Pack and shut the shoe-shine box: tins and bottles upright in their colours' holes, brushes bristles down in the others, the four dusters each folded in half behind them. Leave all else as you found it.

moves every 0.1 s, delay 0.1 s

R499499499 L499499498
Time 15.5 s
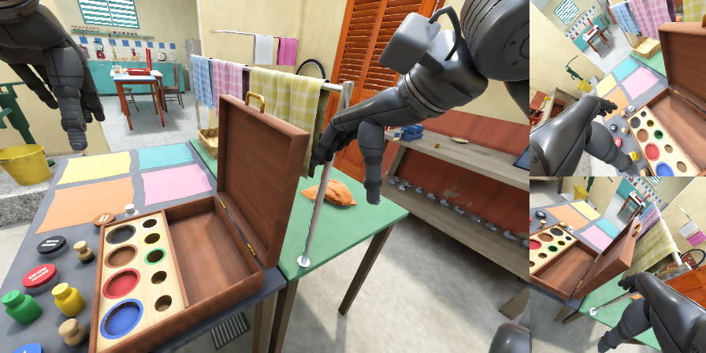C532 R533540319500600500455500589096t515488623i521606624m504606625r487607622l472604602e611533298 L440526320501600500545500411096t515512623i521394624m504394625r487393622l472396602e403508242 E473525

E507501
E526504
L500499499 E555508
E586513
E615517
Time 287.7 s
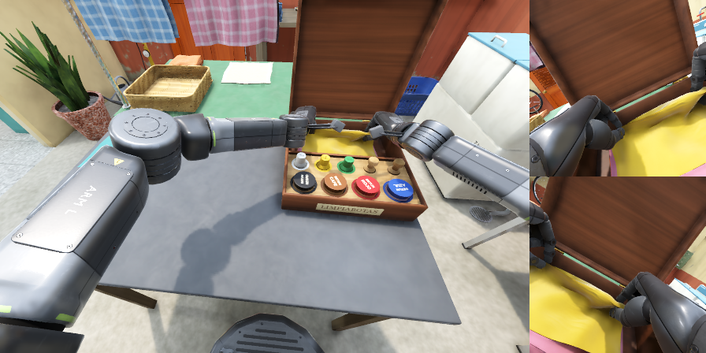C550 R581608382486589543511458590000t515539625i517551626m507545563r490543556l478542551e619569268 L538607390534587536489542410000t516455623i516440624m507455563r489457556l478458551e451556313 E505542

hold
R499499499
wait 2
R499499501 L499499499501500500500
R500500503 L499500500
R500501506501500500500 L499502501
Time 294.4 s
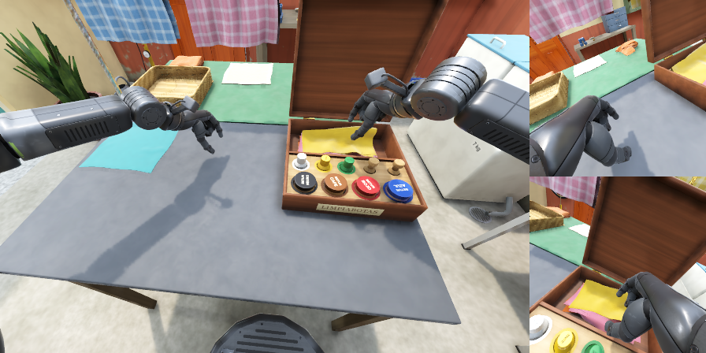C550 R557582361474595517512486598032t515515624i515580625m506544574r490540566l479539560e620552271 L460603372536593497477505403036t515488624i515418626m506457574r490460566l479461559e387546290 E505542

L496501499
hold
L500499499
hold
R500499499 L500499499500500499500
hold
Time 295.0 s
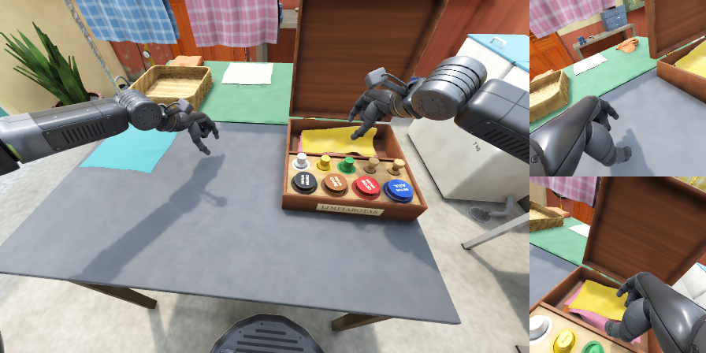C550 R557582361474595517512486598032t515515624i515580625m506544574r490540566l479539560e620552271 L458604372535594496476505403036t515488624i515418626m506457574r490460566l479461559e386547290 E505542

L500499499500500500500 B500503500
B500510500
B500519500
B499530499
B499540499
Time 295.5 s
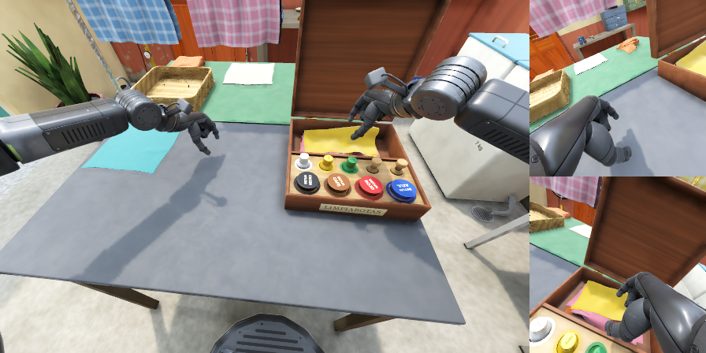C550 R557582361474595517512486598032t515515624i515580625m506544574r490540566l479539560e619552271 L457604372535594496476505403036t515488624i515418626m506457574r490460566l479461559e385547290 E505542

B499548499
B500554500
B499558499
B499562499
B499563499
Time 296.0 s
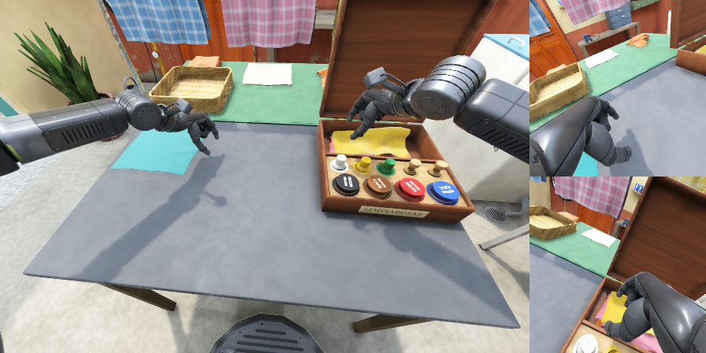C550 R557582361474595517512486598032t515515624i515580625m506544574r490540566l479539560e620552271 L457604372536593496476505403036t515488624i515418626m506457574r490460566l479461559e386547289 E505542

B499564499
B499564499
B499561499
B499556500
B499550499
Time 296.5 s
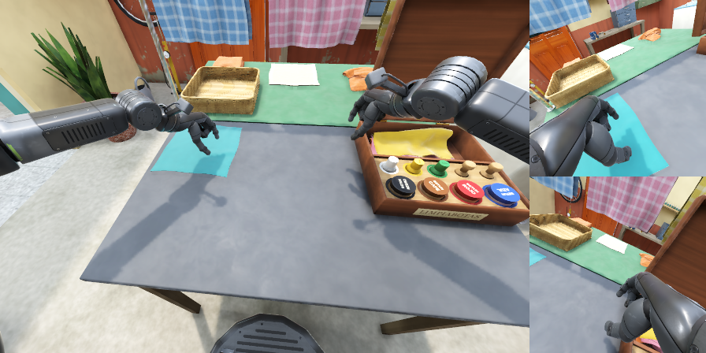C550 R557582361474595517512486598032t515515624i515580625m506544574r490540566l479539560e621552271 L458604372536593496476505403036t515488624i515418626m506457574r490460566l479461559e387547290 E505542

B500542499
B500533499
B500524500
B500513500
hold
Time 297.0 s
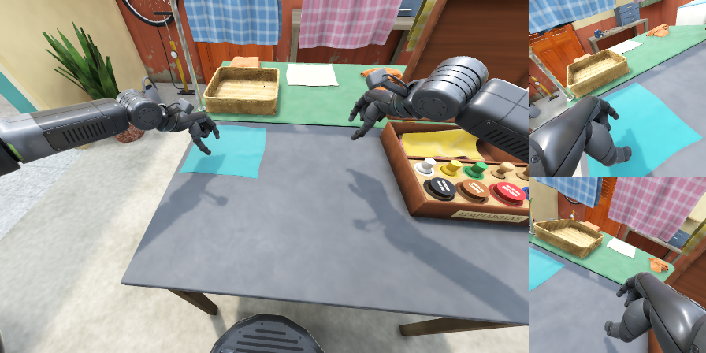C550 R558582361475595517512486598032t515515624i515580625m506544574r490540566l479539560e622552271 L458604372536593496476505403036t515488624i515418626m506457574r490460566l479461559e387547290 E505542

hold
hold
hold
R497498499500500500500
hold
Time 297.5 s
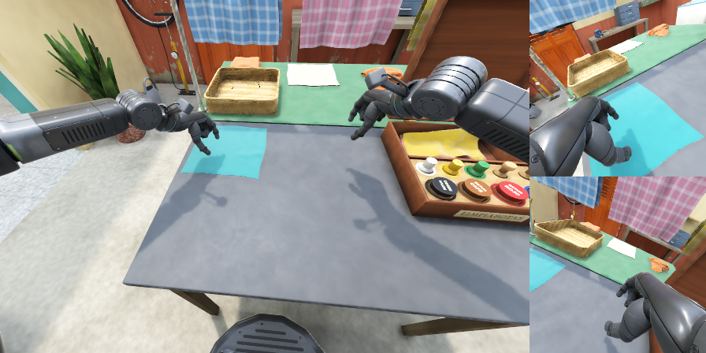C550 R557582361474595517512486598032t515515624i515580625m506544574r490540566l479539560e620552271 L458604372536593496476505403036t515488624i515418626m506457574r490460566l479461559e386547290 E505542

hold
R501499499
hold
hold
R495500500t501495500i500504500 L499499500t500504500i500497500
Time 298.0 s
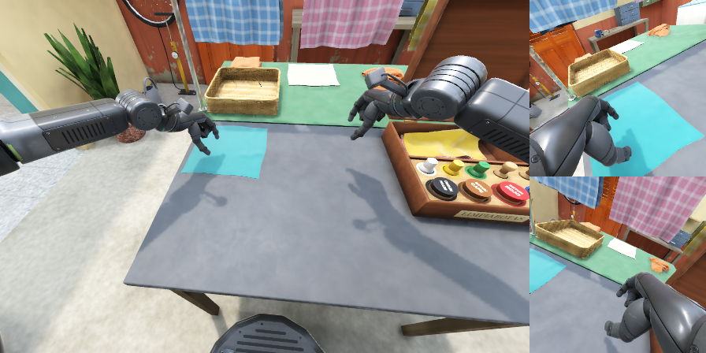C550 R557582361474595517512486598032t515515624i515580625m506544574r490540566l479539560e620552271 L458604372536593496476505403036t515488624i515418626m506457574r490460566l479461559e386547290 E505542

R490502502t501494500i500506500 L499499501
R485504504499500500500i500505500 L498500502500499501500t500503500
R480506505498500500500t500497500 L497501503500498501500
R474508507498499500500 L496501505499498501500
R470510508498499500500 L495501506499498501500
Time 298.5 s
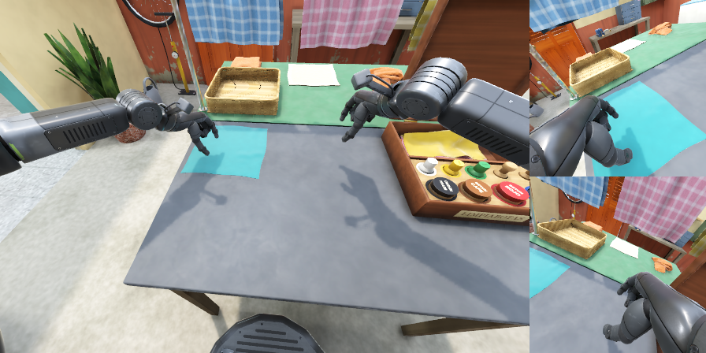C550 R551584363474595515512488599040t515509624i515585625m506544574r490540566l479539560e616553276 L457605374535594497478505403041t515492624i515415626m506457574r490460566l479461559e386547290 E505542

R464512510498500500500 L494501508499498502500
R460513511498500500500e470502526 L493502509499497502500
R457514512498499501500e466502526 L492503510499497502500
R456513513498499501500e463504525 L491504510499496502500
R456514512497500500500e461506523 L492503511499496503500
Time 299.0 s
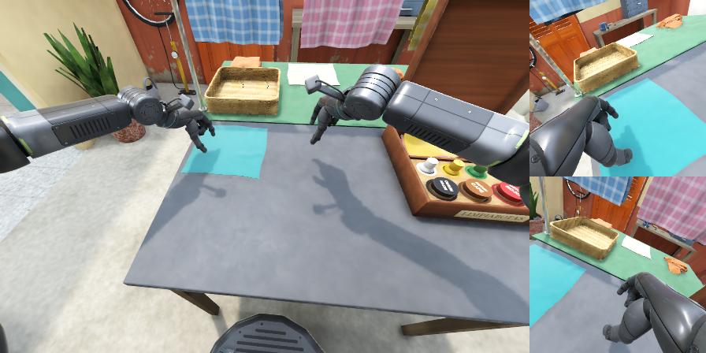C550 R531591369473596511510492599041t515508624i515585625m506544574r490540566l479539560e602554288 L453607378532594496482502402041t515492624i515415626m506457574r490460566l479461559e389548292 E505542

R456514512497500500500e458506522 L492504511499495503500
R456514513498499501500e457506519 L493503509499495503500
R458514513498499501500e457506516 L495503507499496503500
R460515511498500500500 L496503506
R464517510498500500500 L496505506500499501500
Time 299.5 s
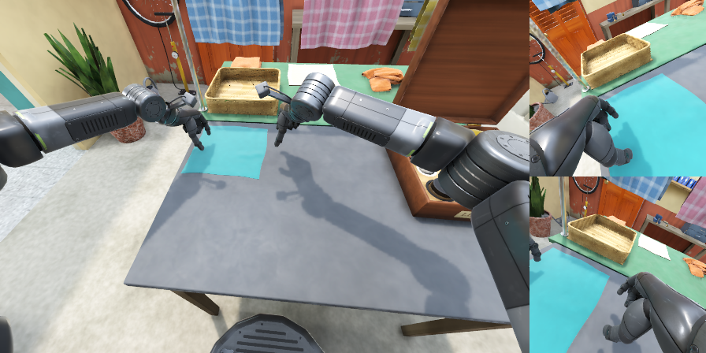C550 R507600377473596505509498600041t515508624i515585625m506544574r490540566l479539560e580557299 L449609384528596496490499400041t515492624i515415626m506457574r490460566l479461559e393548295 E505542

R470519508 L497506505
R478520506 L498506503
R485519504500500500500 L499505501
R490514502 L500503500
R494510500 L501502499
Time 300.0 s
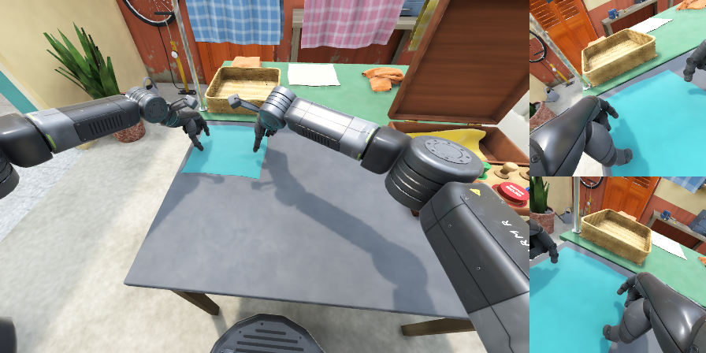C550 R492610381473596502509500600041t515508624i515585625m506544574r490540566l479539560e563563302 L447613387527596496491498400041t515492624i515415626m506457574r490460566l479461559e394550296 E505542

R497506500 L501501499
R500502500
hold
hold
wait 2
L502498498
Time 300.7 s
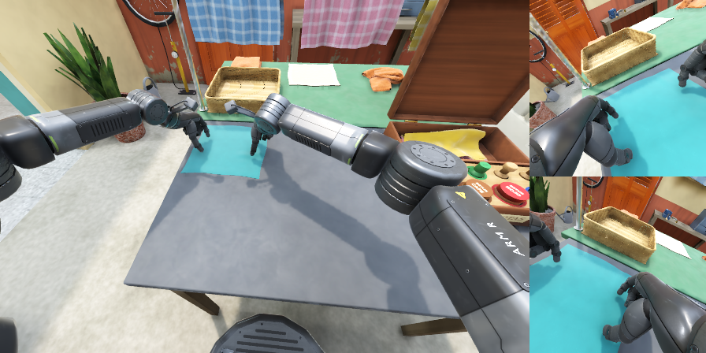C550 R490614382473596502509500600041t515508624i515585625m506544574r490540566l479539560e561565302 L447614387527596496491498400041t515492624i515415626m506457574r490460566l479461559e395550296 E505542

R503499498 L503498498
hold
hold
hold
R501500499 L501500499
R501502499 L501502499
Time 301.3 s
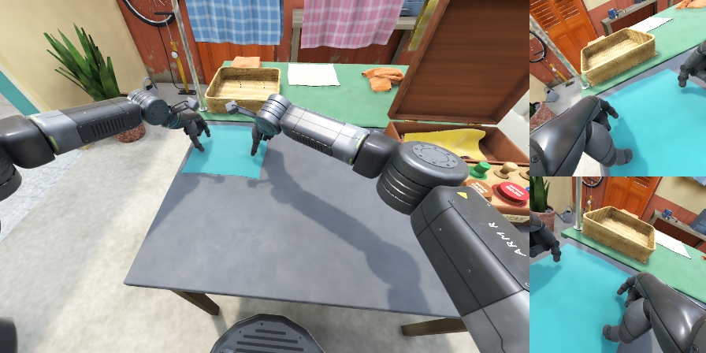C550 R491614381473596502509500600041t515508624i515585625m506544574r490540566l479539560e561565302 L447614387527596496491498400041t515492624i515415626m506457574r490460566l479461559e395550296 E505542

R500504499 L501504499
R500506500 L500505499
R501507500 L500506499
R501506499499500500500 L500506499
R500504499 L501505499
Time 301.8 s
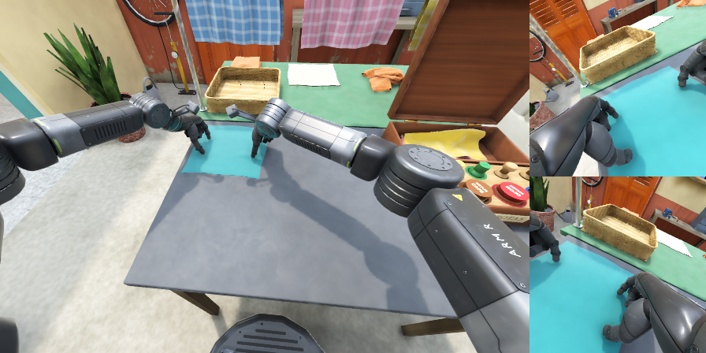C550 R491617382473596502509500600041t515508624i515585625m506544574r490540566l479539560e560566302 L447617387527596496491498400041t515492624i515415626m506457574r490460566l479461559e395552297 E505542

R500502499 L501503499
hold
hold
Rt500504500i500496500 Lt500497500i499502500
Rt500509500i500491500 L500502499t500491500i500508500
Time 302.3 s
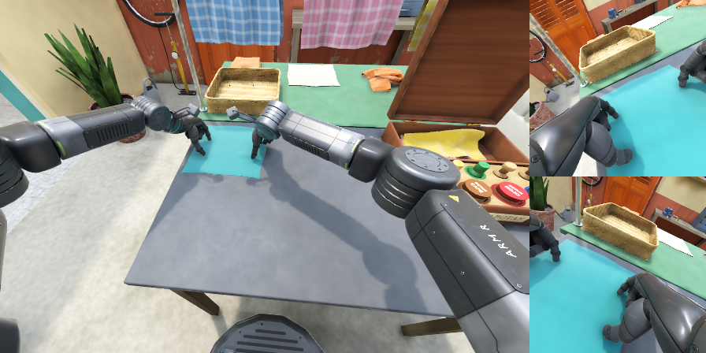C550 R490618382473596502509501600041t515508624i515585625m506544574r490540566l479539560e560567302 L447618387528596497491499400041t515492624i515415625m506457574r490460566l479461559e395553297 E505542

Rt500512500i500487500 Lt500488500i500512500
Rt499511500 Lt500489500i500512500
Rt499510500i500501500 Lt500490500i500512500
Rt500509500 Lt500490500i500513500
Rt500509500 Lt500490500i500514500
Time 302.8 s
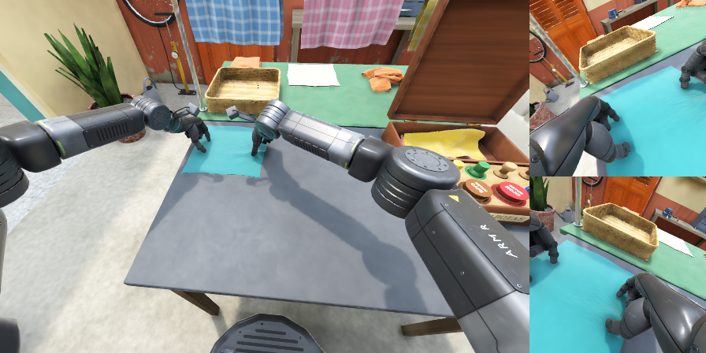C550 R490618382473596502509501600027t515520625i514581625m506544574r490540566l479539560e559567302 L447618388528596497491499400025t515480625i515424626m506457574r490460566l479461559e395553297 E505542

Rt500502499i501494500 Lt500491500i500509499
Rt501513496i502482498m500500498r500501498l500500498 Lt500496500i501509499
Rt502524493i503471495m500500497r500500497l501500497 Lt500500499
Rt502525492i503470493m500500497r500500497 Lt501491497i502518496m500500499r500500499l500500499
Rt502519494i503477493m500500497r500500497l501501497 Lt502480493i504527491m500500497r500500497l500500497
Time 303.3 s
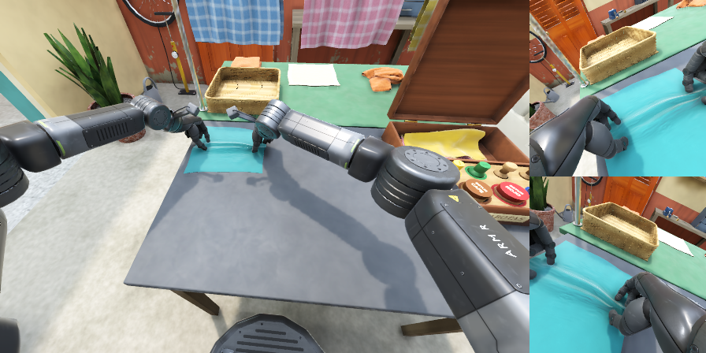C550 R490619382473596501509501600000t517539620i517562623m506544572r490540564l479539557e559567302 L447618388528596497491500400013t515472624i515431626m506457574r490460566l479461559e395553297 E505542

Rt500510497i501490497m500500497r500500497 Lt502474490i505531487l501500497
Rt500502501i500497500m500500497r500500497l500500498 Lt501481493i503518492m500500497r500500497
Rt499500501i499499500m500500497r500500497l500500498 Lt500489496i501510496m500500497r500500497l501499498
R501500499t500501501i500497500m500500497l500500498 L501500499t500493498i501506498m500500497l501500498
Rt500504500i500495499m500500497r500501497l500501498e499497501 Lt500495499i501505499m500500497r500500497l500500498
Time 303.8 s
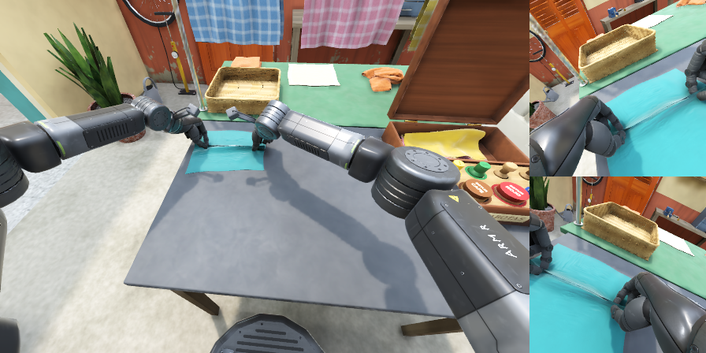C550 R490619382473596501509501600000t517542621i517558623m506544567r490540559l479540554e560567302 L447618387527596496491499400000t516461622i517447622m506456569r490460562l479460556e395553297 E505542

Rt500501500i500498500m500500497l500501498 Lt500497500i501504500m500500497l500500498
Rm500500497 Lt500500501i500502500m500500497r500499497l500500498
Rt499500500i500499500m500501498r500501499l500501499 Lt499500501i499500501m500500497l500499498
Rt499499501i499500501r499502500 Lt499500501m500499499l500499499
Rt499498501i499502501m500500501l500500501 Lt499501501i500499501m500500501r500499501l500499501
Rm500500502r500500501 Lm500500503r500499502l500500502
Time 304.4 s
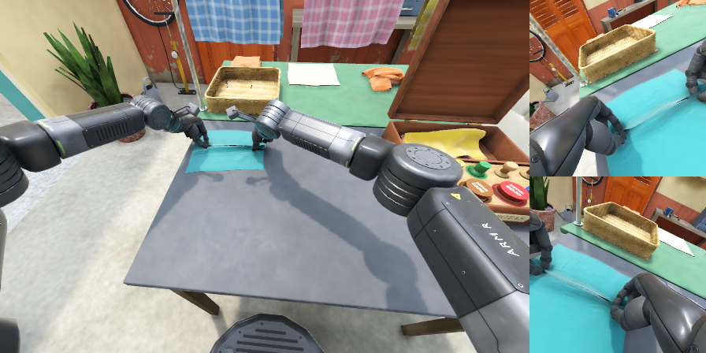C550 R490618382473596501509501600000t516541622i516558624m506545563r490542557l478542551e560566302 L447618387528596496491499400000t516462623i516446624m506456565r490459558l478460552e395553297 E505542

Rt500499501m500499503r500499502l501499502 Lm500500504r500500503l501501503
Rt500498501i500503501m500499504r500499503l501499502 Lr500501503
Rt499497501i499504501m500499504r500499503l501499503 L501501498t499502501m500500503r500501503l500501502
Rm500500504r500500503 L501499498i500499501l500500502
Rm500500503r500500503l500499502 L500497498501500500500m500501502r500500502
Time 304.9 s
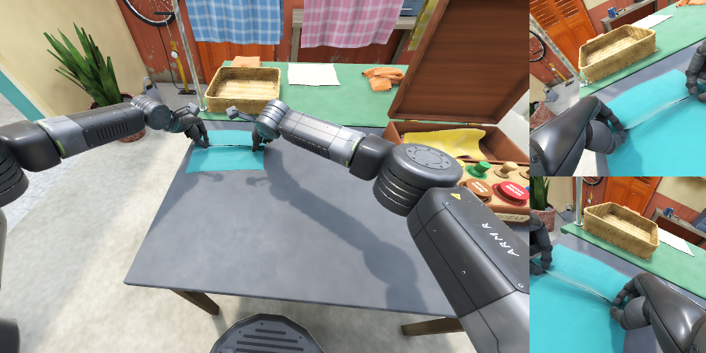C550 R490618382473596501509501600000t516540623i516558624m506543568r490541561l479540555e560566302 L447618387527596496491499400000t516462623i517446625m506456570r490460562l479461556e395552297 E505542

Ri499504501m500500503l500499502 L500495499m500500502e499495498
L501495499501500500500i500501500l500500501
Rt499497501r500499501l501500501 Li499498500m500500503r500500502l500500502
Rt500497501m500500501l501500501 Lt500506500i499492500
Ri499504501r500500501 L501498499r500500502
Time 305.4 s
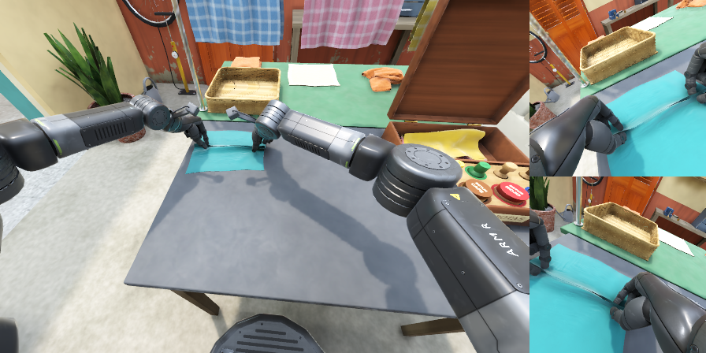C550 R490619382473596501509501600000t515540623i516559624m507543571r490540563l479539557e560566302 L447617387528596497491500400000t515464624i516444626m506456573r490460565l478461558e395551297 E505542

Rm500500501l500500501 Li499494500
Rr500500501
Lt500503500i500497500
Lt500508500i500491500
Lt500511500i500488500
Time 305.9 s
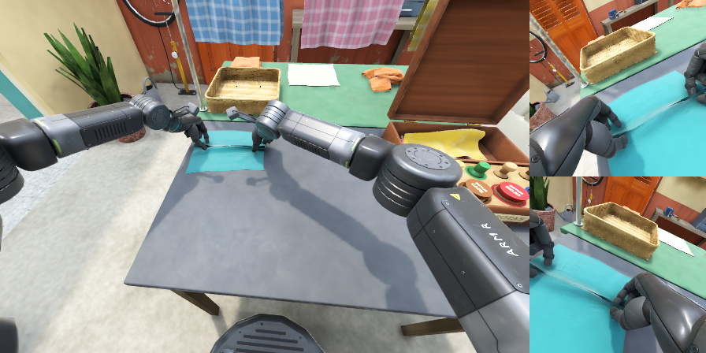C550 R490619382473596501509501600000t515540623i516559624m507543572r490540565l479539558e560566302 L447617387528596497491500400009t515471624i516436625m506456574r490460566l478460559e395551297 E505542

Lt500509500
hold
hold
hold
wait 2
L501498498501500500500
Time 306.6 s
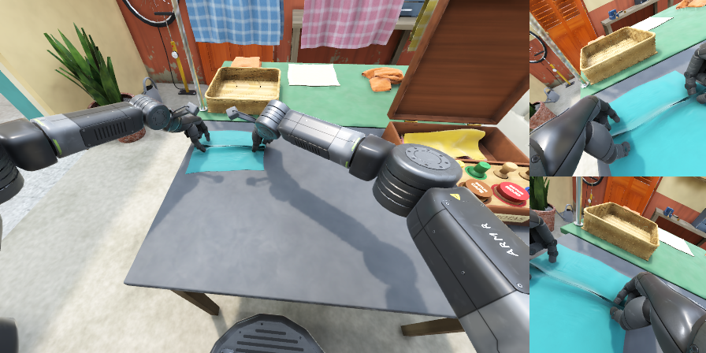C550 R490619382473596501509501600000t515540623i516559624m507543572r490540565l479539558e560566302 L447617387528596497491500400025t515481624i515425625m506457574r490460566l478460559e395551297 E505542

L501498497502500500500
L500498497503500500500
L500497497503500500500
L501497496503500500500
L501497496503500500500
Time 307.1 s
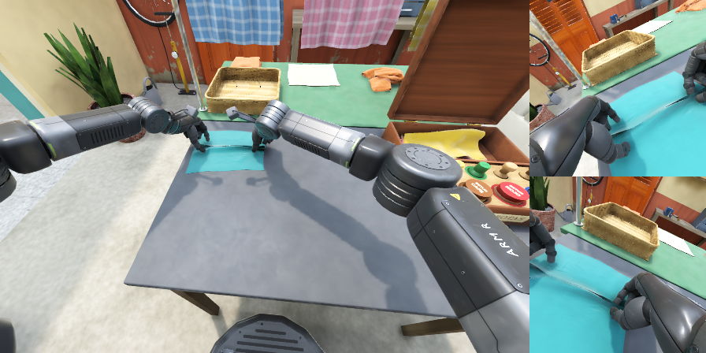C550 R490619382473596501509501600000t515540623i516559624m507543572r490540565l479539558e560566302 L447617386528596501491503400025t515481624i515425625m506457574r490460566l478460559e393551296 E505542

L501498496503500500500
L500498497503500500500
L500498496503500499500
L501498496503500499500
L501498496502500500500
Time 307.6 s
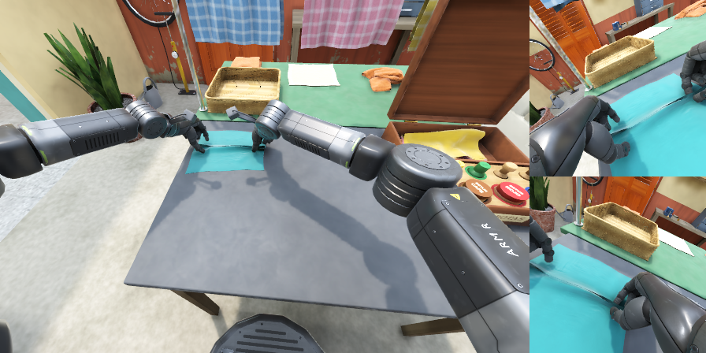C550 R490619382473596501509501600000t516540623i516559624m507543572r490540565l479539558e560566302 L447616385529596507491510401025t515481624i515425625m506457574r490460566l478460559e391551293 E505542

L500498496502500500500
L501498496503500500500
L501498497503500500500
L501498498
hold
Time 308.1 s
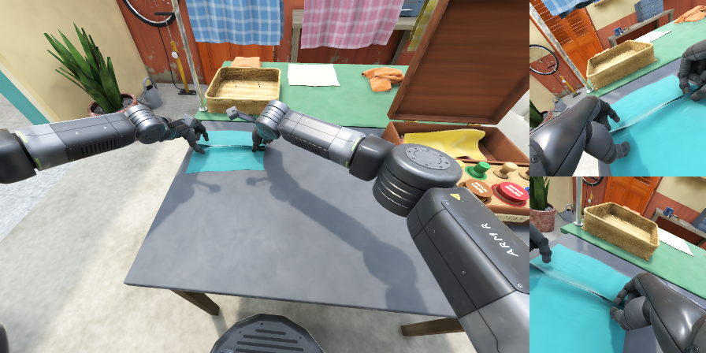C550 R490619382473596501509501600000t516540623i516559624m507543572r490540565l479539558e560566302 L447615384529595511491514401025t515481624i515425625m506457574r490460566l478460559e389551292 E505542

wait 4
L500499500
hold
hold
L501501499
L501503499
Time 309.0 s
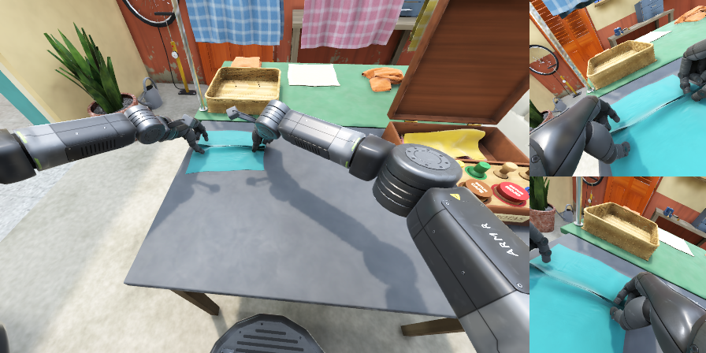C550 R490619382473596501509501600000t516540623i516559624m507543572r490540565l479539558e560566302 L447615384529595511491514401025t515481624i515425625m506457574r490460566l478460559e388551292 E505542

L501504499
L501503499
L501502500
L502501502
L502501505
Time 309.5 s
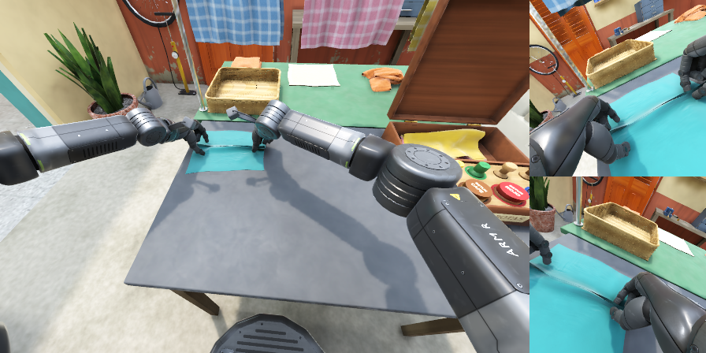C550 R490619382473596501509501600000t516540623i516559624m507543572r490540565l479539558e560566302 L447617384529595511491514401025t515481624i515425625m506457574r490460566l478460559e389552292 E505542

Rm500500501 L502502507
L502502509
L502502511t500495500
L502502511t499493500
L501502509t499492500e508500507
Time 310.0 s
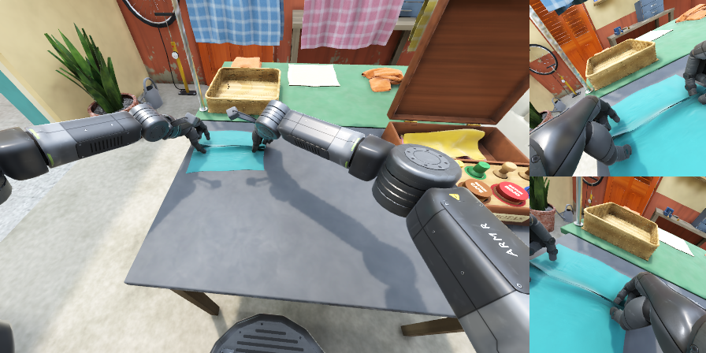C550 R490619382473596501509501600000t516540623i516560624m507543573r490540565l479539558e560566303 L447617388529595510491513401030t516486625i515425625m506457574r490460566l478460559e392552295 E505542

L501502507t499490499
L501502505t498490499
L500502503t498491499
Lt498493499
hold
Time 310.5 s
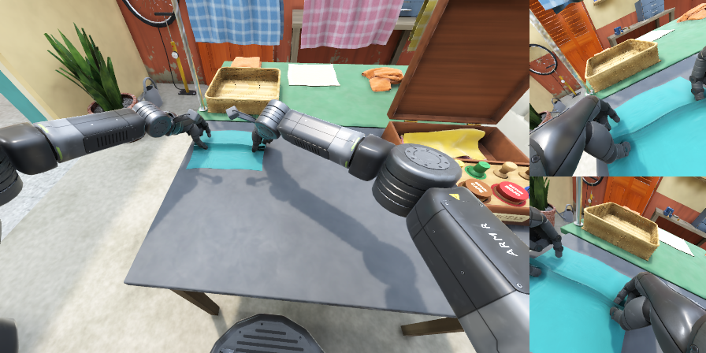C550 R490618382473596501509501600000t516539623i516560624m507543573r490540565l479539558e559566303 L447617392529595510491513401025t516481624i515425625m506457574r490460566l478460559e394552297 E505542

hold
hold
L500501500496500501500t498497500
L500501501492500501500t498498500
L501501501491500501500
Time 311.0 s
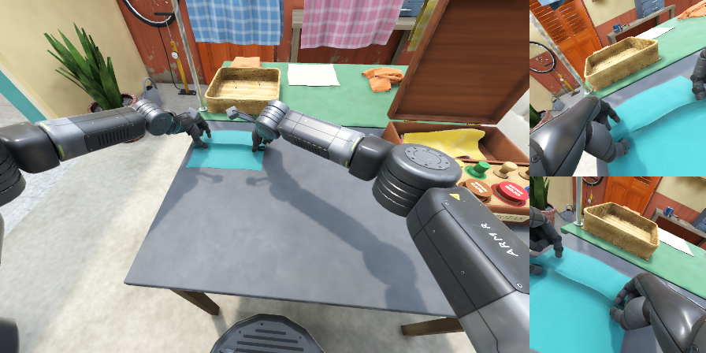C550 R490618382473596501509501600000t516539623i516560624m507543573r490540565l479539558e560566303 L447617392528596507491509401021t515477624i515425625m506457574r490460566l478460559e395552297 E505542

L501500500492500501500t498501500
Rt499497501 L501499499495500501500
Lt499503500
L501498499500500500500t499504500
hold
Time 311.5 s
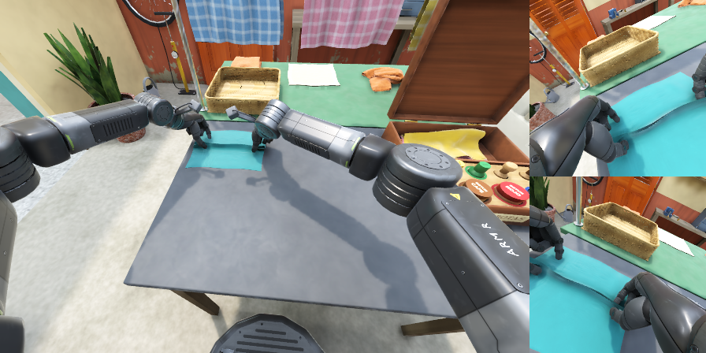C550 R490618382473596501509501600000t516539623i516560624m507543573r490540565l479539558e560566302 L447618391527596497491499400022t514478624i515425625m506457574r490460566l478460559e399552299 E505542

Lt501502500
hold
Rt500499501i500501501 Lt502497500i500503500
Rt500506498i501495499m500501499r500500499l500500499 L501499498t501495500i500505500
Rt501513495i502488496m500500497r500500497l500500498 L500499496i500505500
R501501499t502520492i503482493m500500497l501501497 L500499496t500496500i499505500
Rt502516493m500500497r500500497 L500499496t500497500i500505500
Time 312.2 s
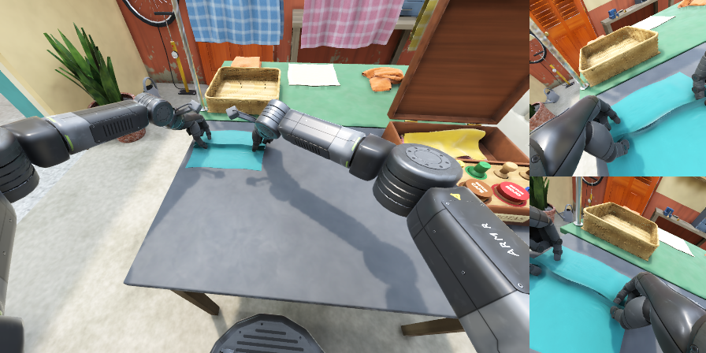C550 R490618382473596501509501600000t516542622i516558624m507544572r490540563l478539557e560566302 L447618391527596497491500400019t515477624i515429626m506457574r490460566l478460559e398552299 E505542

Rm500500497r500500497l501501498 L501499495t500497500i500505500
Rt502516493i503483493m500500497l500500498 L501499495t500497500i500506500
R501500498m500500497r500501497l500500498 L501499496t500497500i500506499
Rm500500497l500500498 L501499496t500496500i501507499
Rm500500497r500501498l500501498 L500499495t500496500i501506500
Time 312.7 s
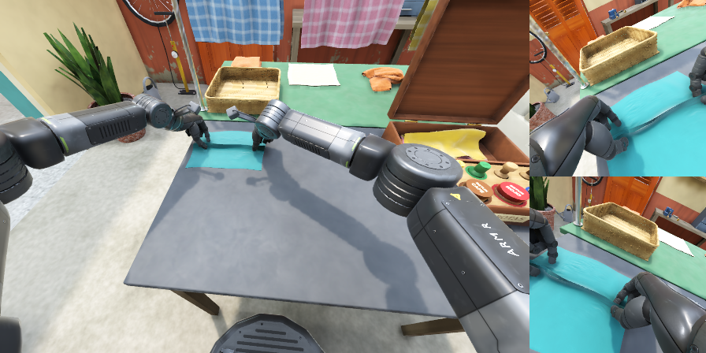C550 R490618382473596501509501600000t516543622i516558624m507544567r490541559l479540554e560566302 L447618389527596497491500400011t515472624i515436626m506457574r490460566l478460559e397552298 E505542

Rr500501498 L500499496t500497500
R501499498m500501498l500501499 L500499496t500497500i500504500
Rr499501499l500501499 L501499496t499497500i500506500
Rr499501499 L501499496t499496500
Rt501510496i502489496m500501499 L501499495t500496500i501507499
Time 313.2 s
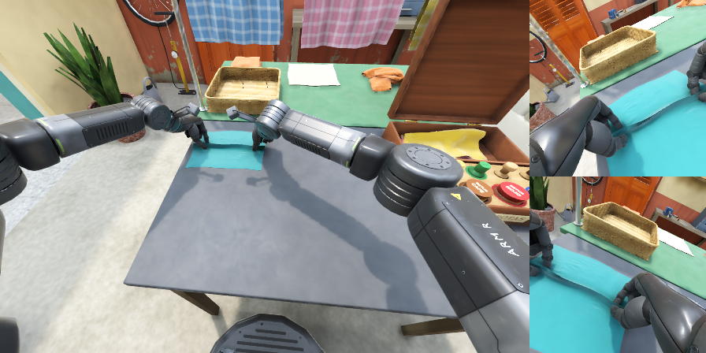C550 R491618382473596501509501600000t516543622i516558624m507544563r490542556l478542551e560566302 L447618388527596497491500400002t515467624i516442626m506457574r490460566l478460559e395551297 E505542

Rt500505499i500494499r500501499 Lt500496500i501508498
Lt500496500
Rt500506498i500493498 Lt500496500i501505499
Rt501510496i502489496 Lt500495500i501505499
Rt501513495i502487495
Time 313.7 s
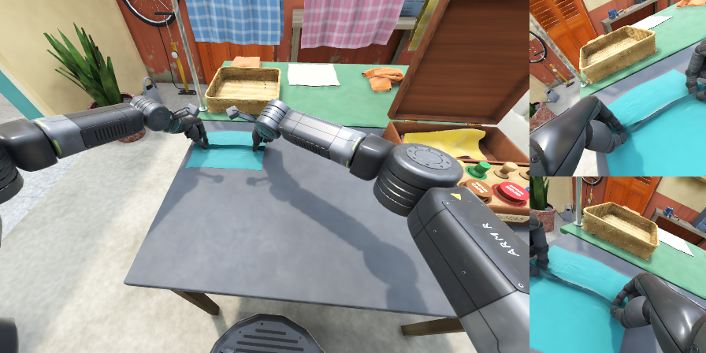C550 R491618382473596501509501600000t515542623i516558625m507545562r490543556l478542551e560566302 L447618387527596497491500400000t515463625i516447626m506457574r490460566l478460559e395551297 E505542

Rt502515494i503485494 Lt501490497i502510497m500500499r500500499
Rt502517493i503483493 Lt502481493i503519492m500500497r500500497l501500498
Rt502519492i503481492 Lt503474489i505526488
Lm500500497r500500497l501500497
Lm500500497r500500497
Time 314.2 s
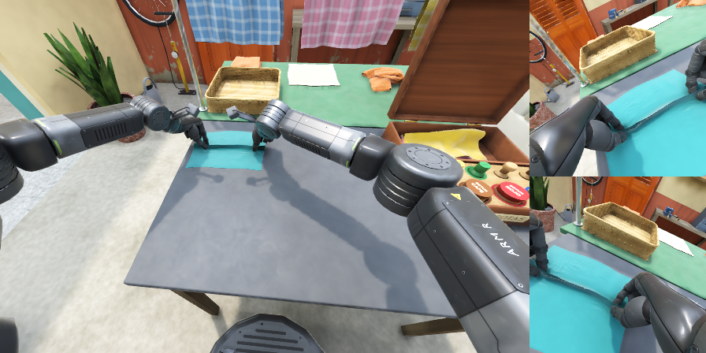C550 R491618382473596501509501600000t515543623i516558625m507545562r490543556l478542551e560566302 L447618387527596497491500400000t515462625i517448626m506457571r490460563l479460557e395551297 E505542

Li505525488m500500497l500500498
R501498499 L500498499m500500497r500500497l500500498
R501496499 L500496499m500500497l500500498
R500493499 L501493500m500500497r500500497l500499498
R500490499501500501500t501512495i502487495 L501490499m500500497l500499498
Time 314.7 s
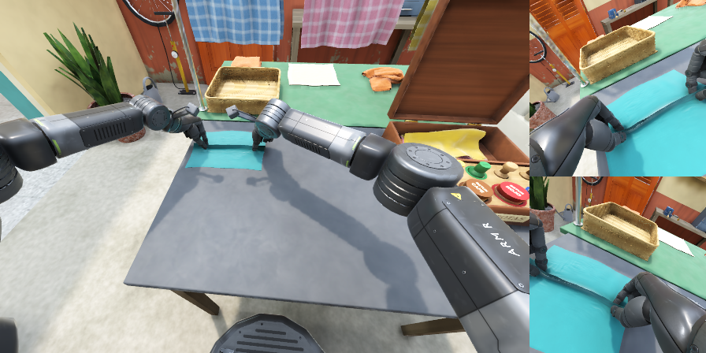C550 R490618382473596501509501600000t515543623i516558625m507545562r490543556l478542551e560565302 L447617387527596497491499400000t515462625i517448626m506456567r491460559l479460554e395551296 E505542

R501487498t500507498i501492498 L501487498501500500500m500500497r499499498l500499498
R502484498501500500500 L501484498m500499498
R501482499 L501482498501500500500l500499499e500491500
R501480499502500500500t501508497 L501480498501500500500m500499499r500499499l500499499
R501477498502500500500i502491497 L502477498501500500500
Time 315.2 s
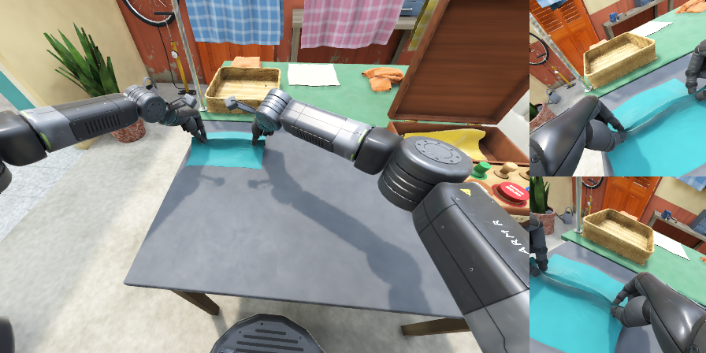C550 R490610382473596503509500600000t515542624i516558625m507545562r490543556l478542551e561563302 L447610386527596498491501400000t515462625i516448626m506456563r490459557l478459552e394548296 E505542

R502474498502500500500 L502474498502500500500r500499499
R502471498502500500500 L503472497502500500500r500498499
R502470497503500500500i501491497 L503470497503500500500
R503469497503500499500 L503469497503500500500
R504468496503500500500e505483500 L503468496503500500500e498487496
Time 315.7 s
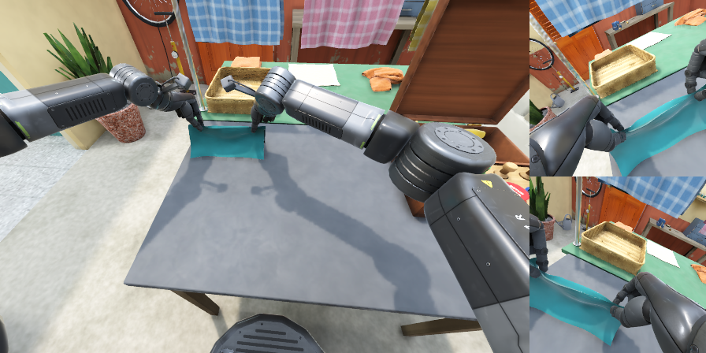C550 R491596381473596507509495599000t516542624i516558625m507545562r490543556l478542551e564557303 L448596386528596502491505401000t515462625i516448626m506455563r490457556l478458551e392543293 E505542

R506469496503500500500e507482499 L505468496503500499500e499486496
R507470495503500500500 L507469495503500499500
R508472495502500500500 L508473495502500500500
R509475495502500500500 L509475495502500500500
R508478495502500500500 L510477496502500500500
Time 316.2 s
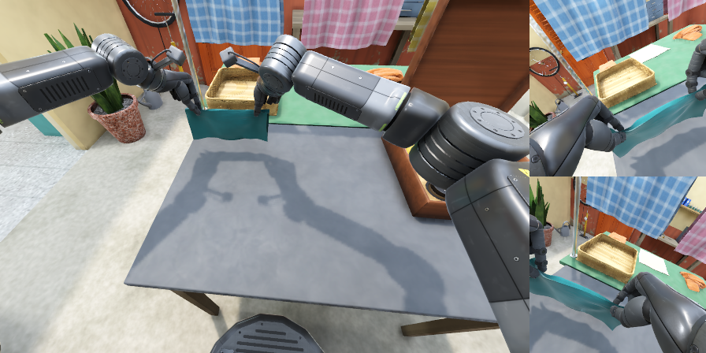C550 R494581380473596512509490599000t516542624i516558625m507545562r490543556l478542551e568549302 L451580384528596507491510401000t515462625i516448626m506455563r490457556l478458551e390536291 E505542

R509480495502500500500 L509480495502500500500
R508483495 L508483495
R507486496501500500500 L507486496502500500500
R506488497501500500500 L507488497
R505490497501500500500 L505490497
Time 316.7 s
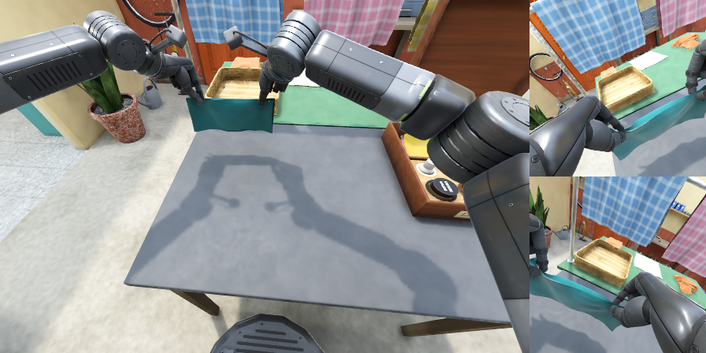C550 R498572378474595515509487599000t516542624i516558625m507545562r490543556l478542551e572545301 L455572383529595510492513401000t515462625i516448626m506455563r490457556l478458551e391533291 E505542

R504493497 L504492497
R503495498 L503495498
L502497498501500500500
hold
hold
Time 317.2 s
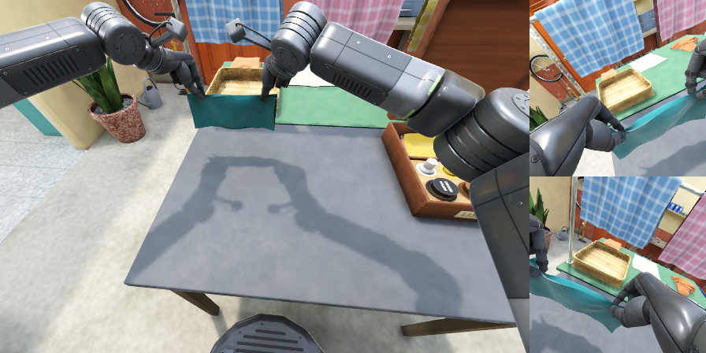C550 R499569378474595515509487599000t516542624i516558625m507545562r490543556l478542551e574543301 L456569382529595511491514401000t515462625i516448626m506455563r490457556l478458551e391532290 E505542

R501499498501500500500
hold
hold
hold
hold
